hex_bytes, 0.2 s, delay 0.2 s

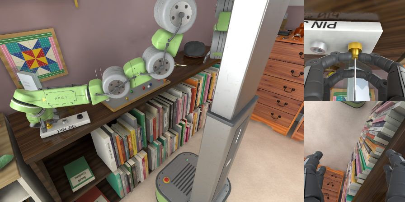R 471 464 1226, 0 100 0, -93 0 37, 126, tips 18 -74 147, 18 74 147, -18 74 147, -18 -74 147. L -514 499 606, -30 79 53, -87 -1 -49, 8, tips 18 12 131, 18 -12 130, -18 -5 129, -18 5 129. Base. Camera 549, -2 55 83, 100 3 0

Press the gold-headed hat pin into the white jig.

800800800800800800000800800800800800800800800800800800800800800800800800800FFF800800800800800800800800800800800800800800800
